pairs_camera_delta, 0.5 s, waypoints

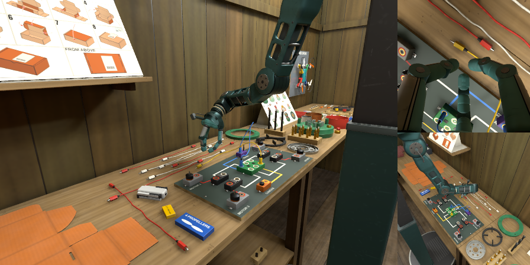R 33 68 941, -24 97 5, 63 12 77, 18, tips 0 -17 152, 15 9 152, -15 8 152. Base. Camera 396, -3 -96 -27

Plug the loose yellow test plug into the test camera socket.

position x=+2 y=+14 z=+5 rotation rx=+0.7 ry=-3.0 rz=-0.7 grip=+1 thumb thumb_x=+0 thumb_y=+0 thumb_z=+0 index index_x=+1 index_y=+0 index_z=+0 middle middle_x=+0 middle_y=+0 middle_z=+0
